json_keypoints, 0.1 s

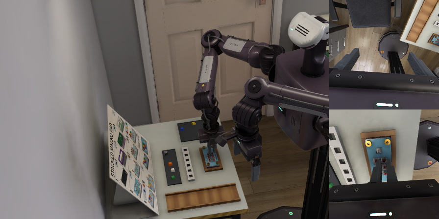R 330 -258 53, 0 0 -100, -98 22 0, 9. L 403 193 442, 0 0 -100, 0 -100 0, 110. Base. Camera 877 1077 1532, -20 -74 -65, -94 33 -9
{"right": {"points": [330.1, -258.5, 172.8, 344.3, -261.4, 52.8, 315.7, -255.1, 52.8]}, "left": {"points": [403.5, 192.7, 562.3, 403.2, 127.7, 442.3, 403.3, 257.7, 442.4]}, "base": [0.0, 0.0, 0.000]}

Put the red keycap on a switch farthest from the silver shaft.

{"right": {"points": [318.2, -288.8, 192.1, 340.8, -288.3, 72.2, 297.1, -281.1, 72.2]}, "left": {"points": [403.5, 193.2, 562.2, 403.2, 128.2, 442.1, 403.2, 258.2, 442.2]}}
